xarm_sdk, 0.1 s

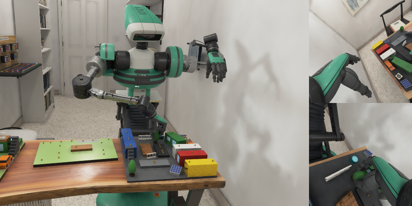R 365 47 816, -1 0 -100, -51 86 0, 25, tips 15 28 124, 24 68 125, 6 68 125, -10 40 63, -21 39 56. L 360 328 1125, 0 -1 -100, -100 1 0, 96, tips 15 12 123, 21 -106 124, 4 -106 125, -13 -107 122, -28 -104 102. Base. Camera 1654 -231 1336, -95 19 -25, 19 98 5
right.set_servo_cartesian([365.0, 46.8, 815.8, 179.9, -0.5, -149.4])
right.set_gripper_position(222)
right.move_thumb(15.3, 27.8, 124.1)
right.move_index(24.1, 67.9, 125.1)
right.move_middle(6.5, 67.8, 125.1)
right.move_ring(-10.1, 40.3, 62.6)
right.move_little(-20.9, 39.2, 56.4)
left.set_servo_cartesian([360.5, 328.2, 1125.4, -179.9, -0.4, -90.6])
left.set_gripper_position(850)
left.move_thumb(15.0, 12.0, 123.1)
left.move_index(21.1, -105.7, 124.2)
left.move_middle(4.0, -106.2, 125.3)
left.move_ring(-12.6, -106.9, 121.5)
left.move_little(-28.2, -104.4, 102.2)
base.move(0.0, 0.0, 0.0)

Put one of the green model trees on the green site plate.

right.set_servo_cartesian([363.9, 41.4, 832.5, 179.9, -0.5, -148.9])
right.set_gripper_position(87)
right.move_thumb(16.2, 41.9, 120.3)
right.move_index(23.3, 61.6, 123.5)
right.move_middle(5.5, 60.1, 122.4)
right.move_ring(-10.1, 40.3, 59.6)
right.move_little(-20.1, 39.2, 54.5)
left.set_servo_cartesian([360.4, 328.0, 1125.6, -179.9, -0.4, -90.6])
